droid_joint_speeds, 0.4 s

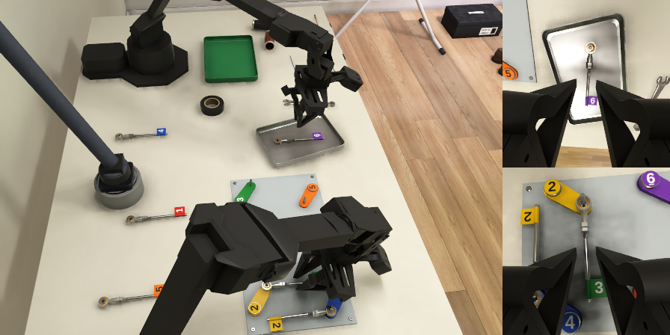R joints 27 29 95 13 84 22, 357 -269 18, -50 0 -86, 0 100 -1, 24. L joints 43 37 62 6 85 43, 421 107 80, -12 -2 -99, -1 100 -2, 24. Camera 204 -652 801, 9 65 -75, 99 -12 1

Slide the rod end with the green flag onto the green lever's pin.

[0.00, 0.01, 0.01, 0.01, -0.02, -0.01, 0.81, 0.00, 0.00, 0.00, 0.00, 0.00, 0.00, 0.64]
